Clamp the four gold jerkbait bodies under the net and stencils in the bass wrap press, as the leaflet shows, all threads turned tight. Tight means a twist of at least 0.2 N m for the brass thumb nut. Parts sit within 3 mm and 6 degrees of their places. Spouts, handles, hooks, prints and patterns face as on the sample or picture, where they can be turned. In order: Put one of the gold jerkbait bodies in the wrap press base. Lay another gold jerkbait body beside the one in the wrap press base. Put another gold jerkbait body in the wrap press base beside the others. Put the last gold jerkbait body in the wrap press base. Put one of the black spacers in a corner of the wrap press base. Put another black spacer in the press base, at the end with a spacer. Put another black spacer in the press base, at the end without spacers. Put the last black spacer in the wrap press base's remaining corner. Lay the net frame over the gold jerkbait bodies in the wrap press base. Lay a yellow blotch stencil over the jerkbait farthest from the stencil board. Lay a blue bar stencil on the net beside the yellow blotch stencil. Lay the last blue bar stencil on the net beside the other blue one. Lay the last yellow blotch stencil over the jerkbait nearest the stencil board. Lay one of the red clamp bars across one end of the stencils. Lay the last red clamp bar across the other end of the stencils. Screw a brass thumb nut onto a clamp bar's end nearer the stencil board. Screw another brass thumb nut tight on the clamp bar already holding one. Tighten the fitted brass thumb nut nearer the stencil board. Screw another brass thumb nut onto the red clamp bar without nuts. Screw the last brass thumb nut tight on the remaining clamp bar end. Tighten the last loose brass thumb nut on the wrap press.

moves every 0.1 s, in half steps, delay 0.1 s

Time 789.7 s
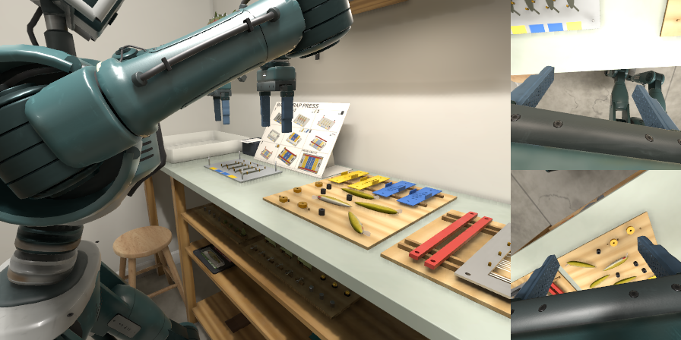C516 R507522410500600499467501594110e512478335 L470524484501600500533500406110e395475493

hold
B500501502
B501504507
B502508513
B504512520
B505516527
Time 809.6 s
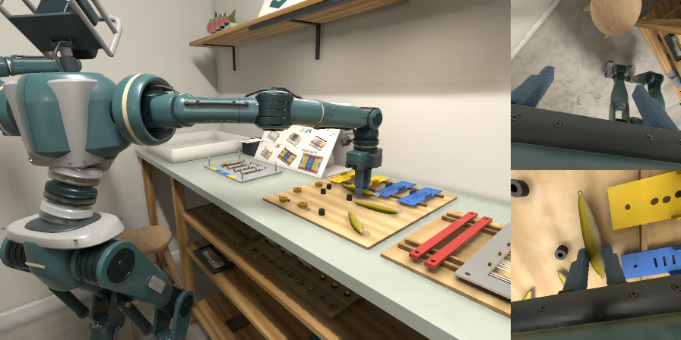C516 R573574445500600500581500559021e507511409 L314524551500600501596500470110e261476496

R437446559500540500500
R417472579500540500500
R407490589501540502500
R403498589501538502500
R403500589501538502500
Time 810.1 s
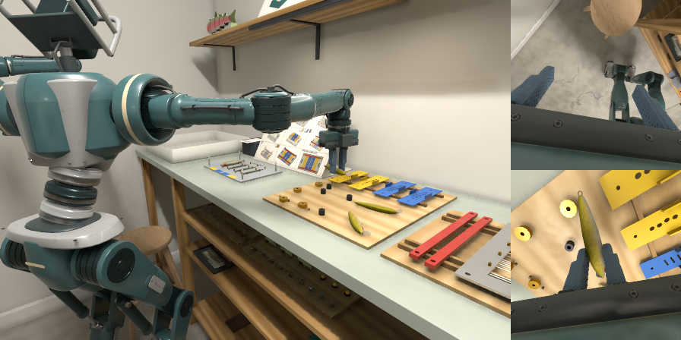C516 R556563461500600500596500529021e506511404 L313524551500600501596500471110e261476496

R404502591501538502500
R404502591501538502500
R404500591501540502500
R403500589501540502500
R403502589500538500500
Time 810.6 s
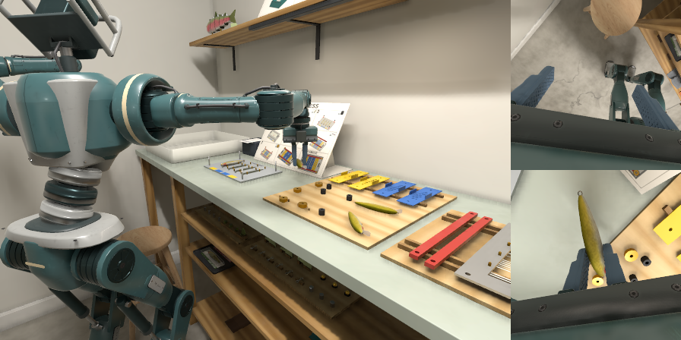C516 R530563485500600500600500494021e508510412 L313524551500600501596500470110e261476496

R405500590500538500500e510486574 Le500500500
R405500590501538502500
R405498590501540502500
R403502586501540502500
R404500588500538500500
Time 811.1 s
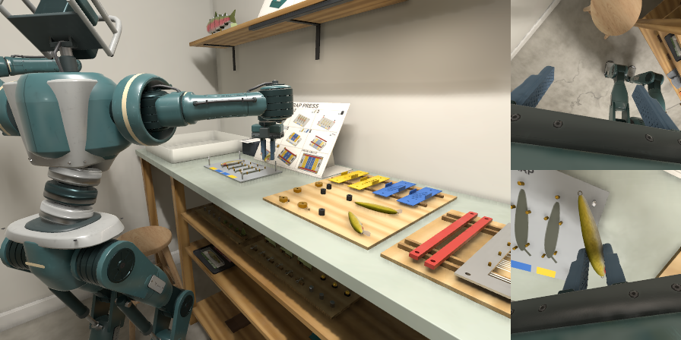C516 R504563508500600499592500460021e510507433 L313524551500600501596500471110e261476496

R404500588500538500500e479484604
R406506587501538502500
R414516581501538502500
R434534563500536500500
R457546542500532500500
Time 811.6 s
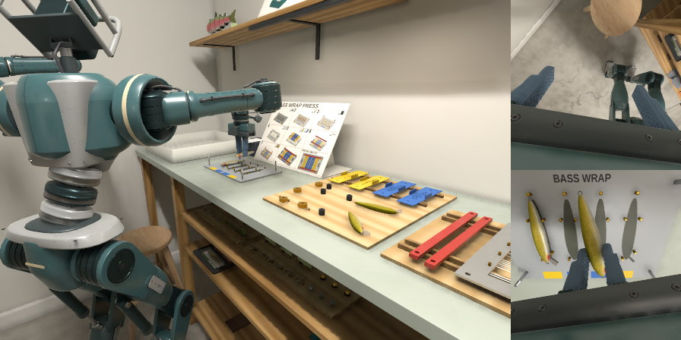C516 R479565531500600499572500431021e504505460 L313524551500600501596500471110e261476496

R479542520503524501500
R494530506502514499500
R500516500
hold
hold
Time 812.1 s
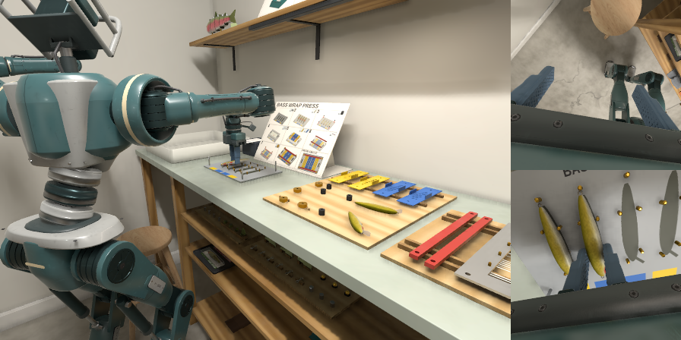C516 R473574537500600499558499419021e501508468 L314524551500600501596500470110e261476496

hold
R500502500
R497506499499500503500
R497508499
R500510500
R500510500
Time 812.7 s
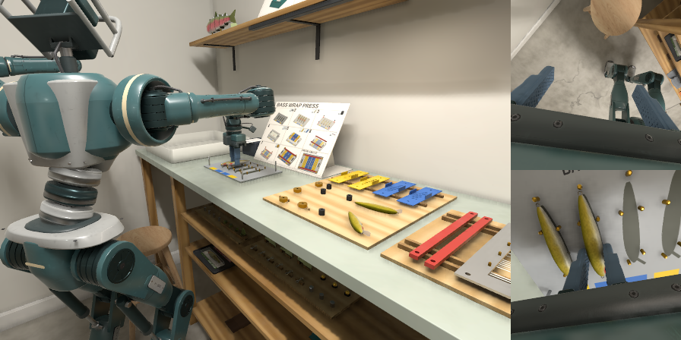C516 R473575537499600499558500419021e501509468 L313524551500600501596500471110e261476496

R500512500
R500510500
R500508500
R500506500
hold
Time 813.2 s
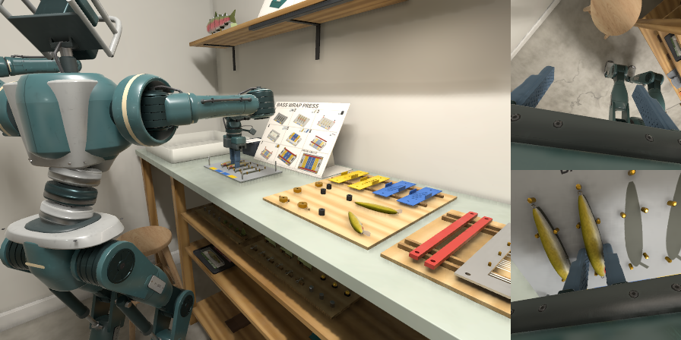C516 R473578537499600499559500419021e501510468 L313524551500600501596500470110e261476496

hold
R500502500500500500510
R500502500500500500509
hold
hold
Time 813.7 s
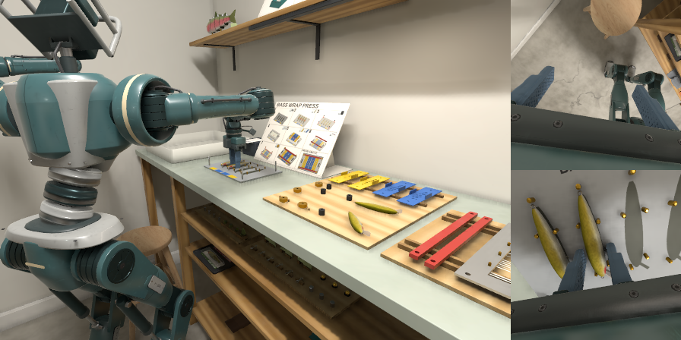C516 R473578537499600499558500419030e501510468 L313524551500600501596500470110e261476496

R500496500
R500482500
R503464496500496500500
R518448479500480500500
R540442456500466500510
R562458430500462500500
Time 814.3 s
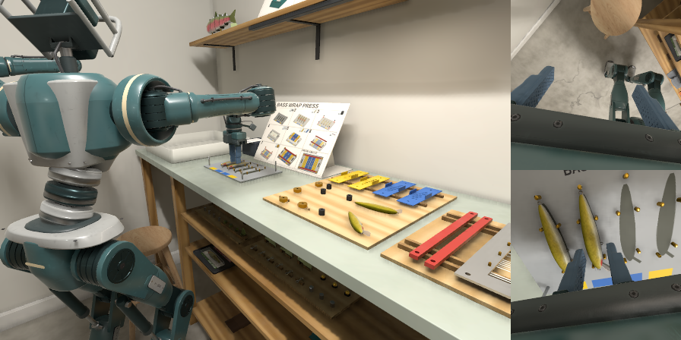C516 R474571535499600499563500423030e502507465 L313524551500600501596500471110e261476496

R579482410500462500500
R585496402500462500500
R587500401500460500500
R585500402500460500500
R585500400499460498500
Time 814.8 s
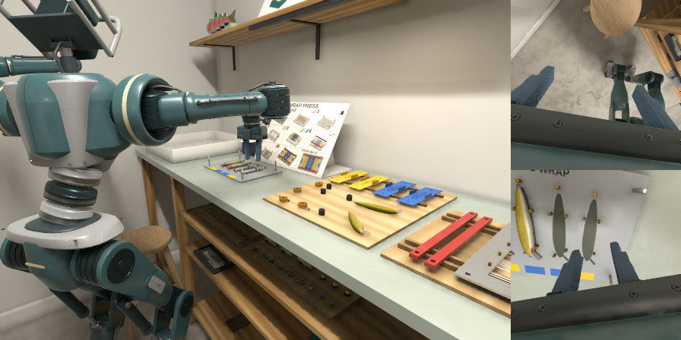C516 R495566512499600500586500450040e510507438 L313524551500600501596500470110e261476496

R585500400499460498500
R585502402498460501500
R588502402498460501500
R587500401499460498500
R585500402499460498500
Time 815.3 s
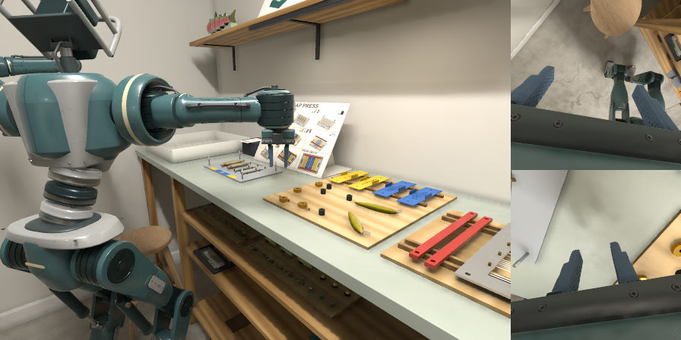C516 R518566486499600500599501484040e508510411 L313524551500600501596500471110e261476496

R585500402500458500500e476512438 Le500498500
R585500402500458500500e476516447
R585500402500460500500
R585502400499460498500
R585502402499460498500
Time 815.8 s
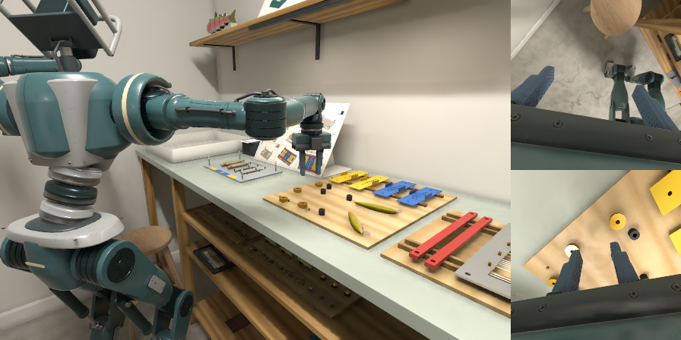C516 R541565459499600500598501521040e502513395 L313524551500600501596500470110e261475496

R585500402499458498500
R585500402499458498500e499502498
R586502403499462498500e505500509
R582506408499466498500e514496522
R568516424499466498500e515498528
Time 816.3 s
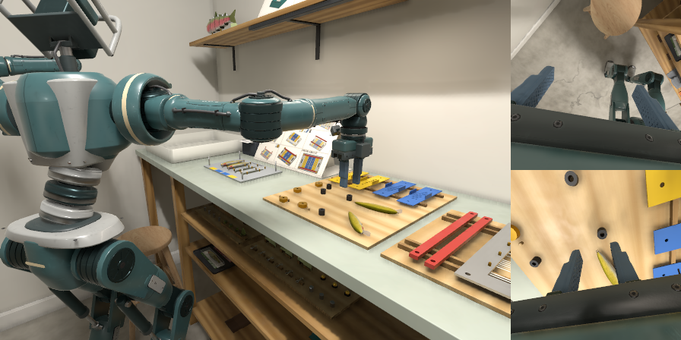C516 R564566433499600500584500554040e500513392 L313524551500600501596500470110e261475496

R551524443499466498500
R529526470499474498500
R512524489499484498500
R504514498
hold
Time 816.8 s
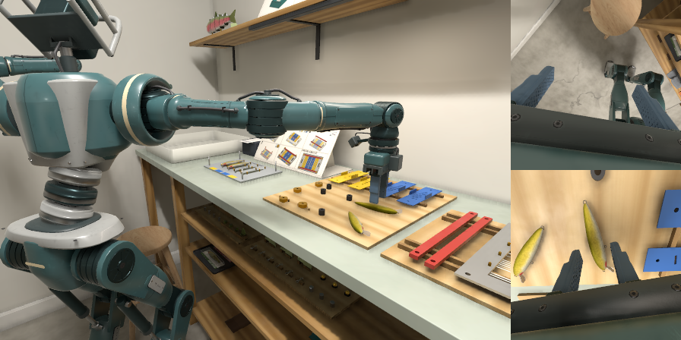C516 R575571420500600500568500573040e503512398 L313524551500600501596500471110e261476496

hold
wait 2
R499500503
R500500504
hold
hold
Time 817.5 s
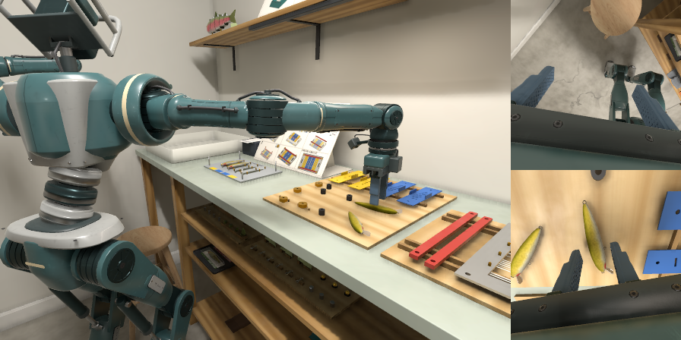C516 R575572420500600500568500573040e503512398 L313524551500600501596500470110e261476496

hold
R499512498499500503500
R499524498
R500528500
R500524500
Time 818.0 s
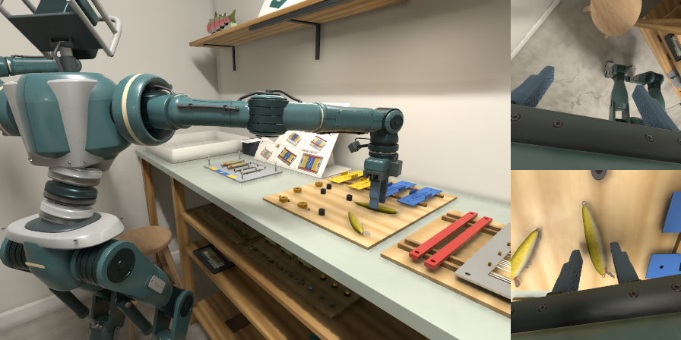C516 R575575420499600500568501573040e504512399 L313524551500600501596500470110e261476496

hold
hold
R500500500
R500502500500500500477
hold
hold
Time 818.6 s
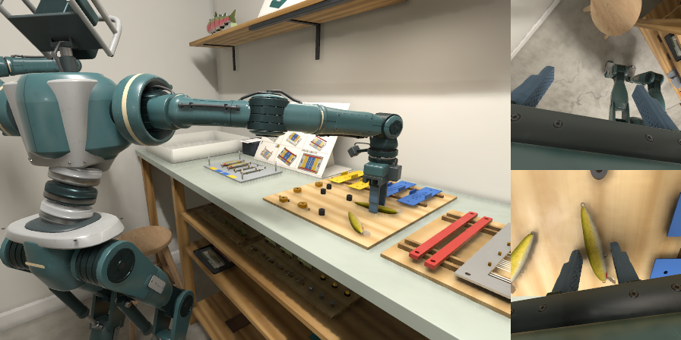C516 R575578420499600500568501573040e504512400 L313524551500600501596500470110e261476496

hold
hold
hold
R500500500500500500496
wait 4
R500484500
R499466503500502500500
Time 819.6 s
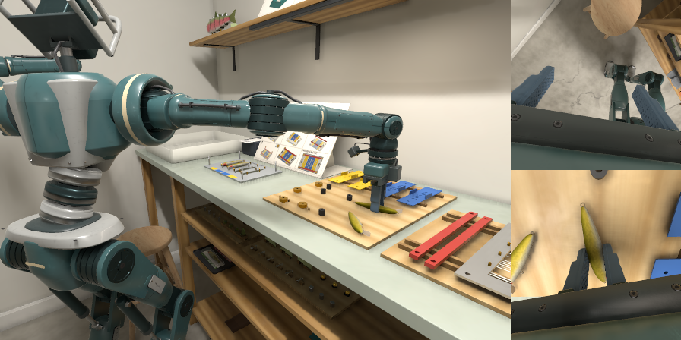C516 R575578420499600500568501573021e504512400 L313524551500600501596500471110e261476496

R485444515500518500500
R471432534500534500500
R450444559500540500500e485506472
R433468582500540500500e487510475
R422488595500540500500
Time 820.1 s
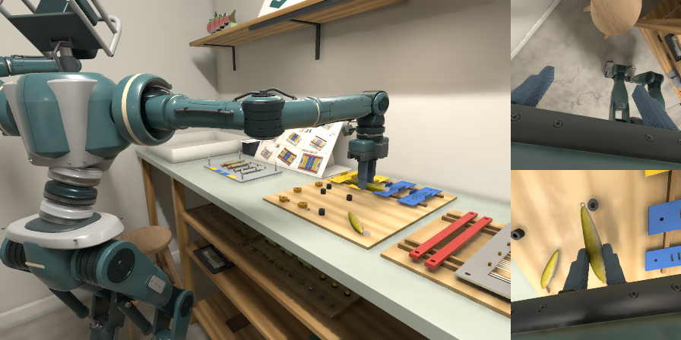C516 R567564429500600500583500556021e501512395 L313524551500600501596500471110e261475496

R418498597501540502500
R416502597501540502500
R417502599501540502500
R417500599501540502500
R418500597501540502500e515498533
